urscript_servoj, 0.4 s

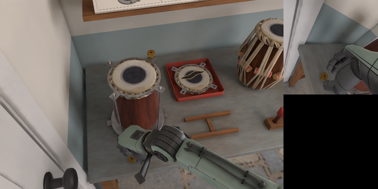R joints -56 -5 92 -6 -51 9, 335 387 62, 0 -1 -100, 66 76 -1, 31, tips 20 31 148, 31 81 150, 8 81 150, -14 48 79. Torso joints 760. Base. Camera 32 329 795, 61 4 -79, 2 -100 -3
servoj([-0.9811, -0.0852, 1.6102, -0.1003, -0.8969, 0.1601])
rq_move(187)
set_thumb([0.020, 0.031, 0.148])
set_index([0.031, 0.081, 0.150])
set_middle([0.008, 0.081, 0.150])
set_ring([-0.014, 0.048, 0.079])
set_torso([0.760])
set_base([0.000, 0.000, 0.0000])

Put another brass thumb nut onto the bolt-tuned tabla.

servoj([-0.9834, -0.0826, 1.5855, -0.0979, -0.8644, 0.1608])
rq_move(186)
set_index([0.031, 0.081, 0.149])
set_middle([0.008, 0.082, 0.149])
set_base([0.000, 0.000, 0.0006])
